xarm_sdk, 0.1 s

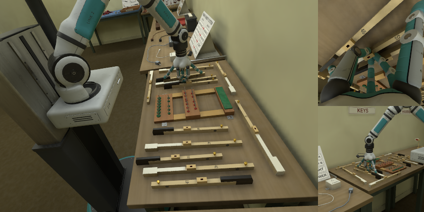R 473 336 31, 0 -1 -100, 0 -100 1, 10, tips 0 -14 148, 109 -35 133, 7 10 148, -7 10 148, -109 -35 133. Base. Camera 426 -535 537, -12 78 -61, 98 1 -17
arm.set_servo_cartesian([472.5, 335.9, 30.5, 179.6, 0.2, -0.1])
arm.set_gripper_position(54)
arm.move_thumb(0.0, -14.0, 147.7)
arm.move_index(108.9, -35.1, 132.8)
arm.move_middle(7.1, 10.4, 147.6)
arm.move_ring(-7.0, 10.5, 147.6)
arm.move_little(-108.9, -35.1, 132.8)
base.move(0.0, 0.0, 0.0)

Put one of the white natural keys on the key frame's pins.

arm.set_servo_cartesian([472.8, 336.3, 35.3, 179.6, 0.3, -0.2])
arm.set_gripper_position(34)
arm.move_thumb(0.0, 15.0, 124.7)
arm.move_index(106.9, -35.1, 133.8)
arm.move_middle(-7.9, -11.6, 127.6)
arm.move_ring(8.0, -11.5, 127.6)
arm.move_little(-106.9, -35.1, 133.8)
base.move(-0.1, -0.2, 0.0)
